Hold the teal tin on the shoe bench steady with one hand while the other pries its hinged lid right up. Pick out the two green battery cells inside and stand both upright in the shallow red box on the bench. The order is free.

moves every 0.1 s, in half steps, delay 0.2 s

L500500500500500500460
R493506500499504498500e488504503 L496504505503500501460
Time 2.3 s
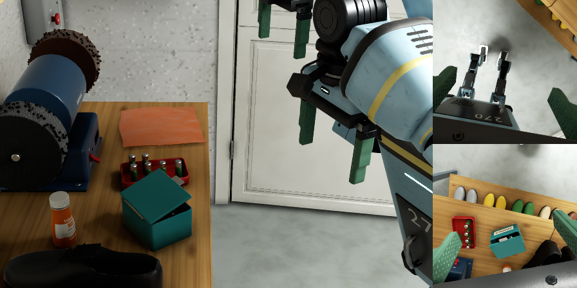C530 R531595508501600500547500412110e576570562 L543609430499600500454500589110e581588372

R484516501500508496500e469512508 L491512513508498505460e503500493
R463534502498518489500e459516507 L480528529514496510500e506500487
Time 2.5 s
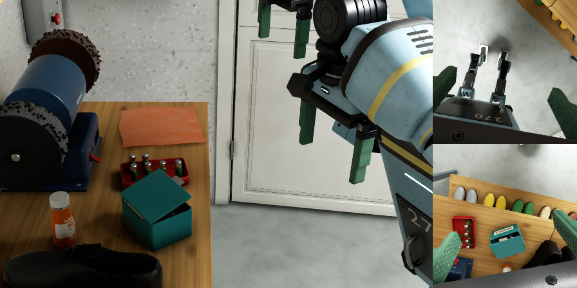C530 R531595508501600500546500411110e576570562 L543609430499600500454500589110e581588372

R443552503496528486500 L470542543522494517500e498512482
R428564503494536483500 L463552554527492521500
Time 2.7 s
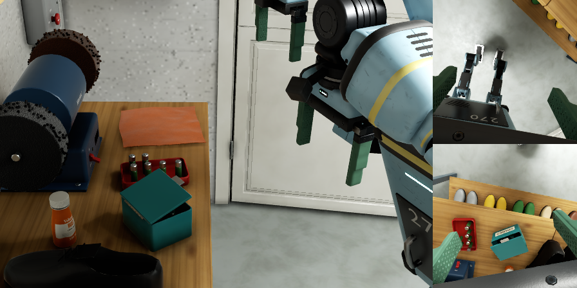C530 R528597508503600500543498410110e573571563 L542611432497600503453495588110e581588371

R423568501495538482500 L459558559531492523460
R421568502495538482500 L456560561532492525460e476558480
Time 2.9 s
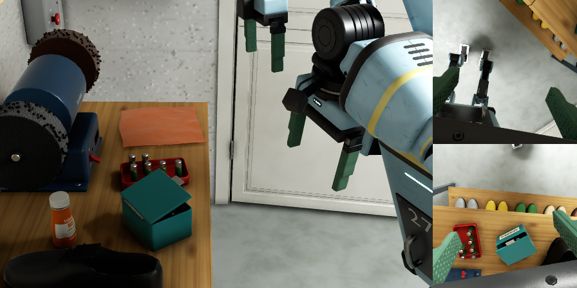C530 R521604508509600497531494405110e568572563 L538616438490599512452484586097e581589369

R423568501495538482500 L456558561532492525460
R423568501495538482500 L459556562534492524460
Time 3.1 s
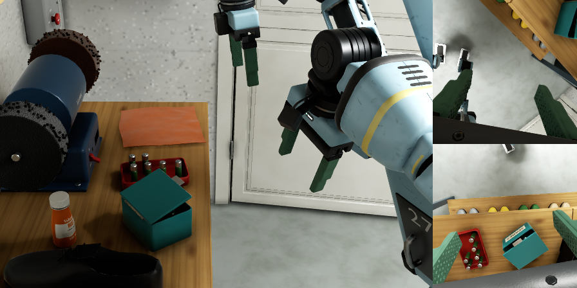C530 R511613508518598493512491401110e559574561 L532624446478594526451467581061e578597366

R422568500495540482500e440514476 L459556562534492524460
R422568500493540481500e438518473 L457556560532492525468
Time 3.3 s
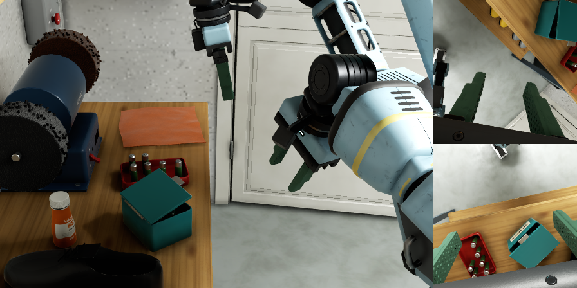C530 R504619508522597490501489401110e556575560 L529629451471590533452456576040e576600365

R422568500494538483500 L457556560532492525500
R420568501495538482500 L457556560532492525500
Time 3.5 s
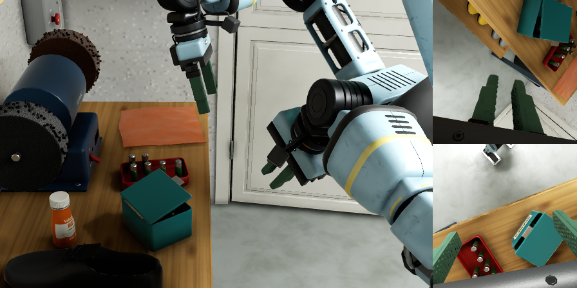C530 R494628508529594482480488403110e545578556 L523636459460580545456440567004e573608364

R419568499495538482500 L459554559532492525500
R421568498494538483500 L459554559532492525500
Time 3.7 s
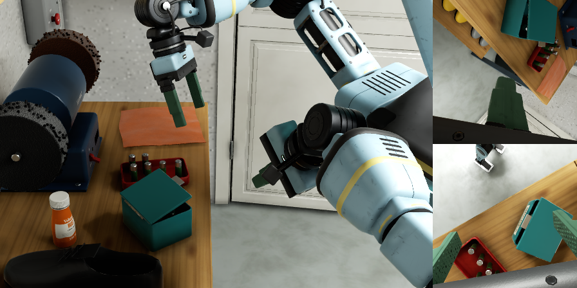C530 R487634508532592478469488406110e542579554 L519641464454572551459431560000e572611364

R421568498494538483500 L459554559534492524500
R422570497494538480500 L461554558533492522500
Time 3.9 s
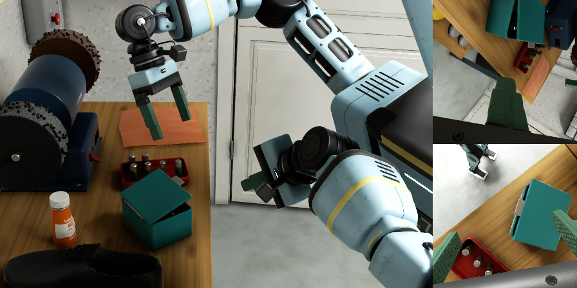C530 R476644508535589470451490413110e530586548 L514648472444558559465419547000e569623366

R427574494494538480500 L459554552531492523500
R446576489495536484500 L459550544528492522500
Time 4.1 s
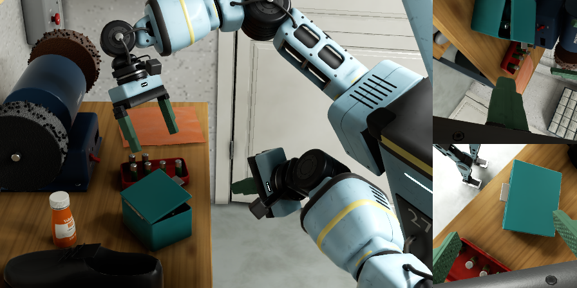C530 R468652508537585463438493422110e522593543 L509654478438546564471411536000e567634370

R470578486496532486500 L461548536524492520500
R489564486495524489500 L469538526520494516500
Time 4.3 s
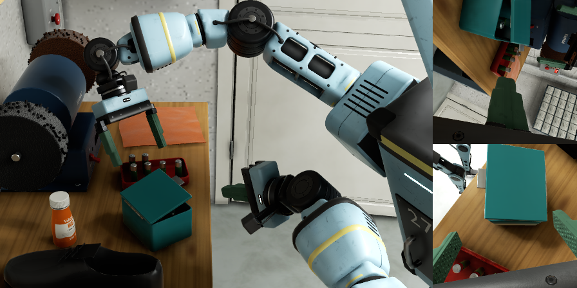C530 R461660507537582457428497431110e517600540 L505659483434534567478406525000e567648374

R498544489496514493500 L479526516513496509500e521582529
R503522493498508497500 L490512506506498506500e517556520
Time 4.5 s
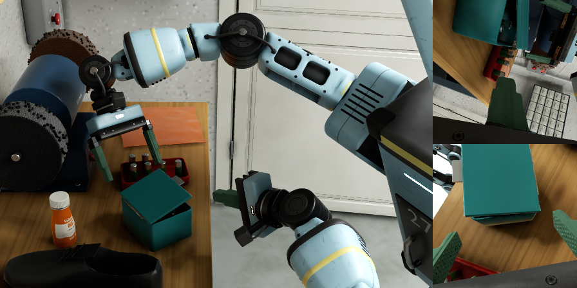C530 R460668506537580452421499439110e514605540 L501664487430524567483403517000e568659378

R502508496 L496506500
hold
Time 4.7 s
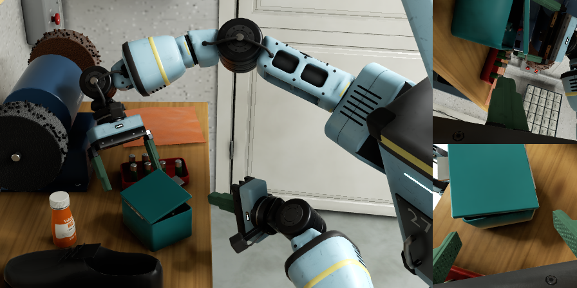C530 R460671505536579450419500441110e514606540 L500665487429521568485402515000e570666380

hold
R500502500
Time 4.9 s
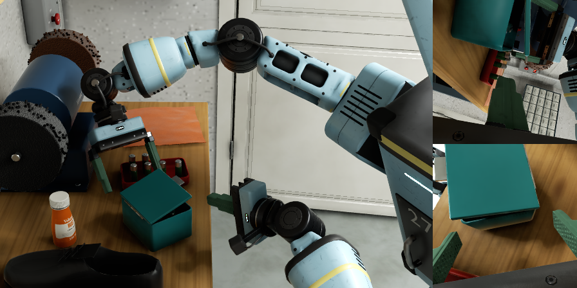C530 R460671505536579450419500441110e514606540 L500665487429521567486402515000e570666381

R504508500496500498500
R510516496492500495500
R516528488486498490500
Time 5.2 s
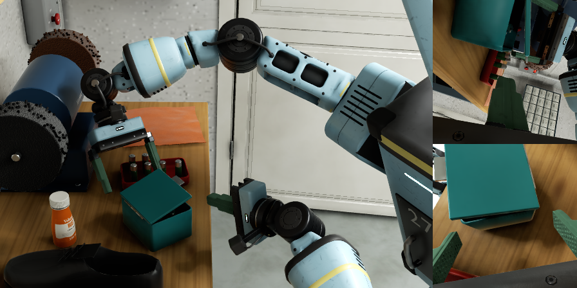C530 R460671505536579450419500441110e514606540 L500665487429521567486402515000e570666381

R521536477481498486500
R524538471478500483500
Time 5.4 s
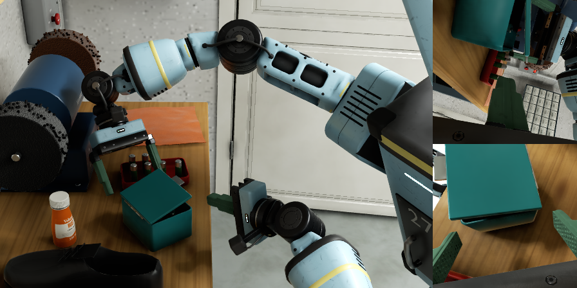C530 R462673504538576447419500441110e513609541 L500665487429521567485402515000e570666381

R526532467478500483500
R527526464479500485500
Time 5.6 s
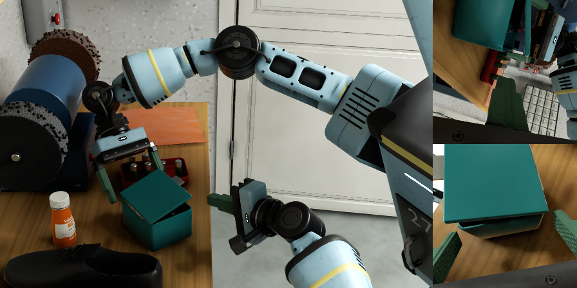C530 R464678502543569442419500441110e512614541 L500665487429521567485402515000e570666381

R525520465480500487500
R519514474484500489500
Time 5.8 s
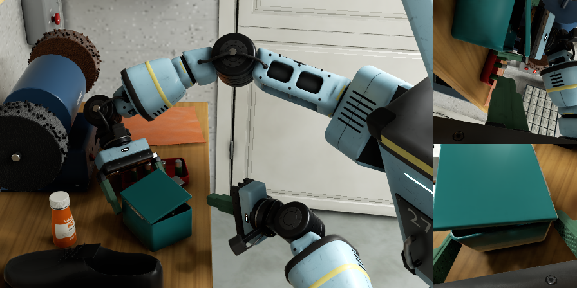C530 R467681498547561436419500441110e511617542 L500665487429521567485402515000e570666381

R511508484490500492500
R506502491
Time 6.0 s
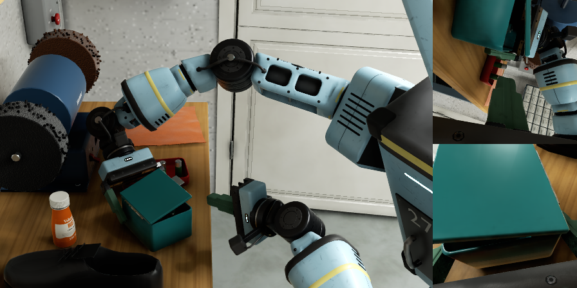C530 R470683494550554432419500441110e511620542 L500665487429521567485402515000e570666381

hold
R500500500
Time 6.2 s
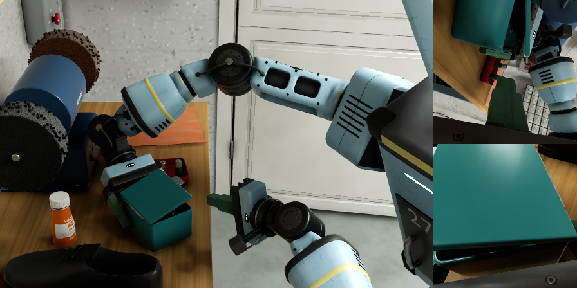C530 R471684493551551430419500441110e511621541 L500665487429521567485402515000e570666381

hold
R500500500500500500460
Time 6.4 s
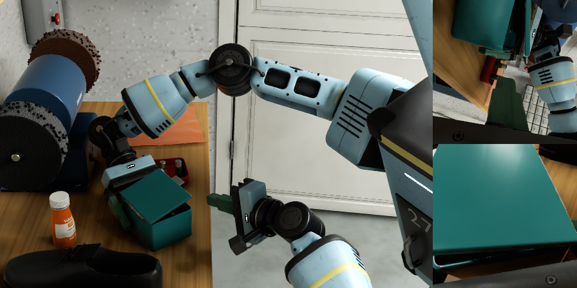C530 R471683493551551430419500441110e511621541 L500665487429521567485402515000e570666381

R500500500500500500460e498494494
R500500500500500500460
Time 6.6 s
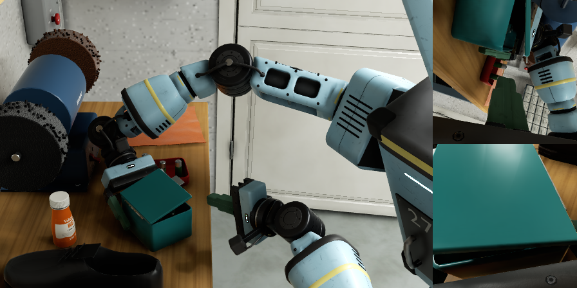C530 R471684493551551430419500441110e511621541 L500665487429521567485402515000e570666381

R500500500500500500490
R500500500500500500490
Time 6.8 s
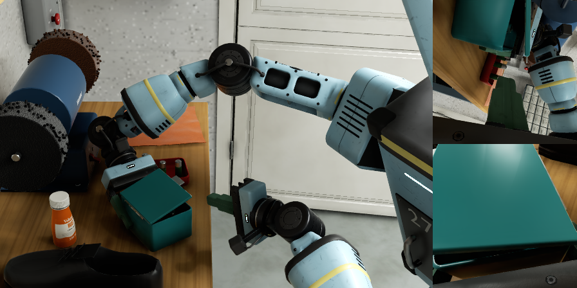C530 R471683493551550430419500441098e511620541 L500665487429521567485402515000e570666381

R500500500500500500490
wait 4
R504500495500502500500
R510500489500506500500
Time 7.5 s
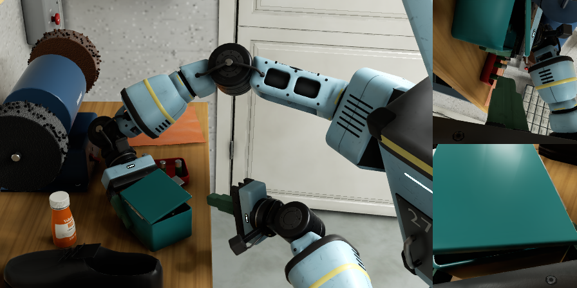C530 R471683492551550430419500441098e511620541 L500665487429521567485402515000e570666381

R516500480500510500500
R521500473500514500500
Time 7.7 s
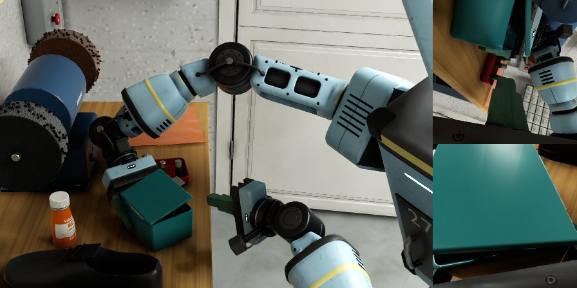C530 R472683492550550430419500442098e511619541 L500665487429521567485402515000e570666381

R518500477500512500500
R512500485500508500500
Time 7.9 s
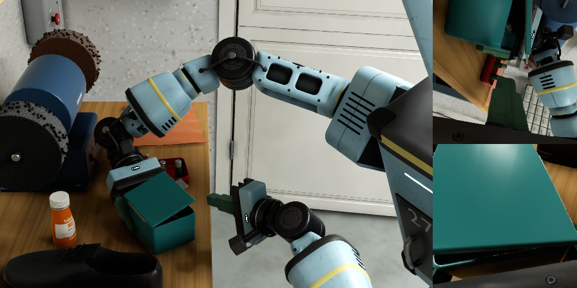C530 R474684489547550428416500445098e512618543 L500665487429521567485402515000e570666381

R506500494
hold
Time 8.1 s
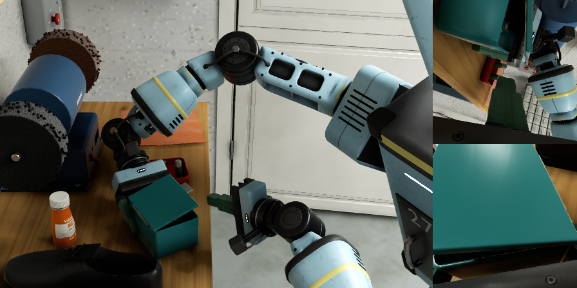C530 R476684486544550425414500450098e514615547 L500665487429521567485402515000e570666381

hold
R500502500 L487500506502498499500
